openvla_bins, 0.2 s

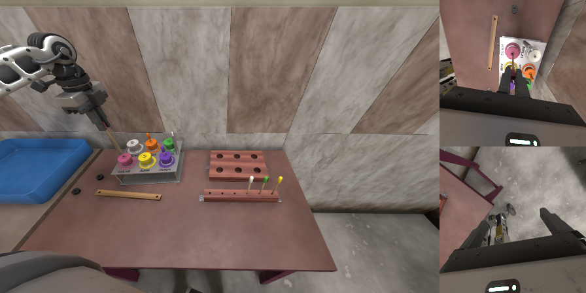R 449 194 215, 0 73 68, 81 40 -43, 110. L -379 -69 477, 0 73 68, 6 -68 73, 10. Base. Camera 1341, 0 -73 -68

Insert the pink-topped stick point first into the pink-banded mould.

128 128 128 128 128 128 255 128 134 132 128 129 127 0 128 128 128
